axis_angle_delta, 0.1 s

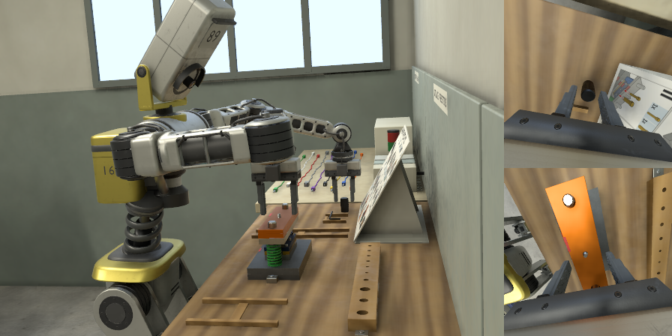R 300 15 139, 0 0 -100, 100 -4 0, 65. L 416 552 46, 0 -1 -100, 100 0 0, 41. Base. Camera 564 -1435 485, -21 96 -16, 98 21 -7

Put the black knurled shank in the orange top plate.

right position: 0.8 -4.1 1.3; rotation: 0.00 0.00 -1.00 7.0
left position: 0.0 0.0 -1.3; rotation: 0.45 -0.89 0.04 0.1
base: 0.0 0.0 0.0
